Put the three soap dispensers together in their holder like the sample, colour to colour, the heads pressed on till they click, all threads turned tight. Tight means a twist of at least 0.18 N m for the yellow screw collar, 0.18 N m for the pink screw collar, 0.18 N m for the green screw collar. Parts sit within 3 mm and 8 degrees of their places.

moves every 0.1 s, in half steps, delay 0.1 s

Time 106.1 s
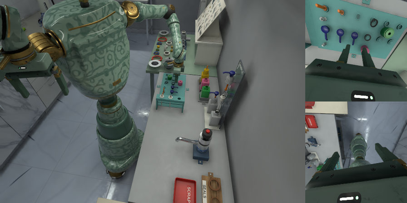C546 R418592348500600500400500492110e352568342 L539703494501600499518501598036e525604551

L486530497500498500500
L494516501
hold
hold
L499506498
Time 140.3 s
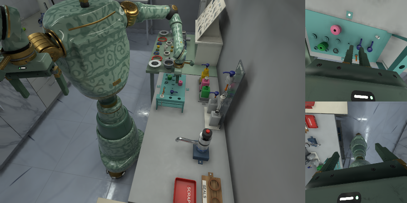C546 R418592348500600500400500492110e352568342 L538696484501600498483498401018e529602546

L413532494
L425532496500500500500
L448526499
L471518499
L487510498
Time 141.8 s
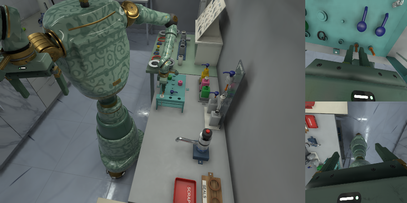C546 R418592348500600500400500492110e352568342 L517713483501600498484498401018e529613541

hold
hold
L500500500500502500482
hold
hold
hold
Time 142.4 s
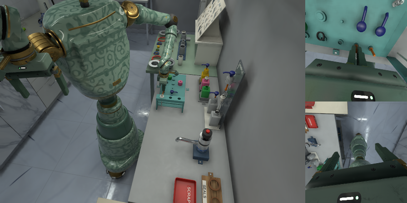C546 R418592348500600500400500492110e352568342 L517713483501600498483498402006e529614541

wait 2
L500486500
L503470501
L527454502
L553446503
L575446504
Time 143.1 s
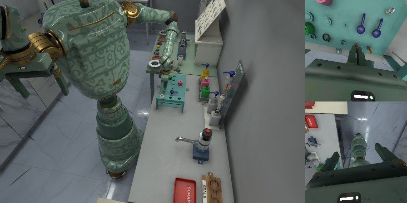C546 R418592348500600500400500492110e352568342 L522706483501600498483498402006e529610543

L589450505500498500500
L594454505
L596458505
L597460507
L597462507
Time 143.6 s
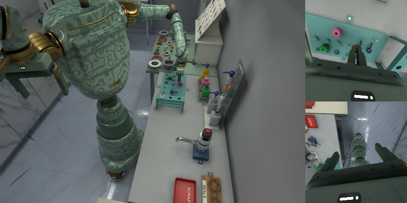C546 R418592348500600500400500492110e352568342 L544694485501600498483498401006e529601547

L599464506500500500500
L599466506
L599468506e519494470
L599470506
L596474505
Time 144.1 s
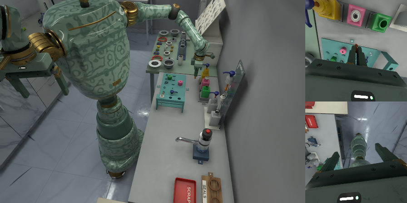C546 R418592348500600500400500492110e352568342 L575683487501600498483498401006e532599542

L587480506
L561492505
L537502503
L515504502
hold
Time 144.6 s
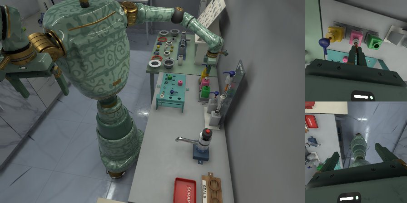C546 R418592348500600500400500492110e352568342 L592680488501600498483498401006e537601532

hold
hold
L500500500
L500502500
L500506500
L501512502
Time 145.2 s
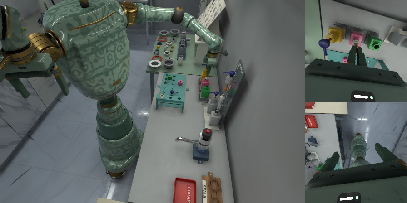C546 R418592348500600500400500492110e352568342 L592681488501600498483498401006e537602531

L501520502
L498522501
L498520501
L498518501
hold
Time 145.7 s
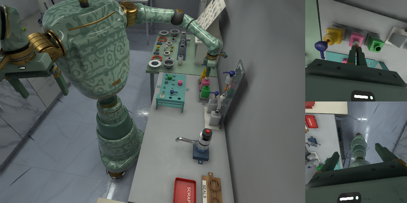C546 R418592348500600500400500492110e352568342 L592685488502600498483498401006e537603530

L498512501
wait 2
L498504501
L498500501501500502513
L500498500
L500498500
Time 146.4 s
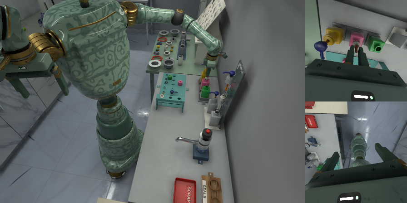C546 R418592348500600500400500492110e352569342 L592685488501600498484499401019e537604530

hold
hold
hold
L500486500
L498470501
L494446501500492500500
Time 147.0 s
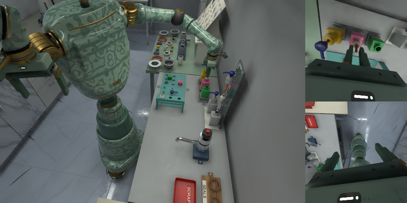C546 R418592348500600500400500492110e352568342 L593684488501600498483499401019e537603530

L484434505500480500500
L455466518500462500500
L427510530498448501526
L418542535498442501500
L420558534501440502500
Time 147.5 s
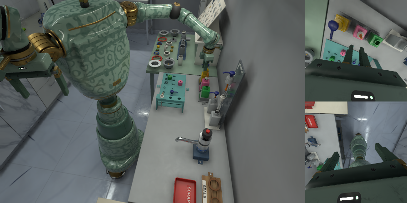C546 R418592348500600500400500492110e352568342 L583675492502600498510498401033e533597541

L425564531499438503500
L429568529498438501500
L430570528500438500500
L432570527500440500500
L438568525500440500500
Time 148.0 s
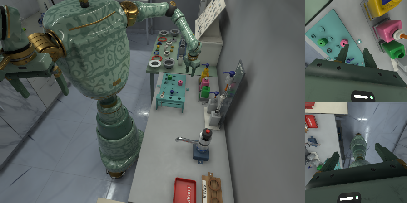C546 R418592348500600500400500492110e352568342 L563693500501600499564498423045e527598550

L448564522500444500500
L464548514498458501500
L482530509497474499500
L493514504500488500500
L498504501500496500500
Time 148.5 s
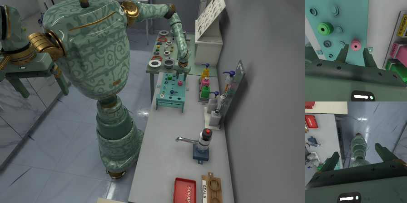C546 R418592348500600500400500492110e352568342 L551708504501600498591498458045e525602551

hold
L500498500
L500500500
L502506499
L502512499e509502488
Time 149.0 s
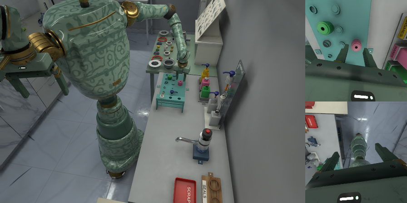C546 R418592348500600500400500492110e352568342 L551709504501600498592498460045e525602551

L500514500e507504489
L502516499
L498524501
L500526500
L500516500
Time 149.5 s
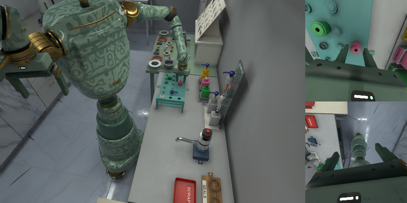C546 R418592348500600500400500492110e352568342 L551714504501600498591499460045e527604548

hold
L500500500
L499500503502500499480
hold
L500500500500500500500
hold
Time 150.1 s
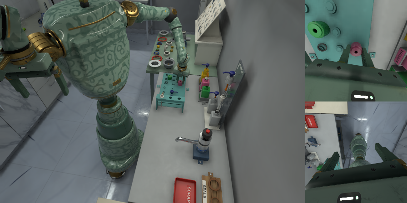C546 R418592348500600500400500492110e352568342 L551716504501600499591498460033e527606547

hold
hold
L500486500
L503472498500498500500
L513450495500494500500
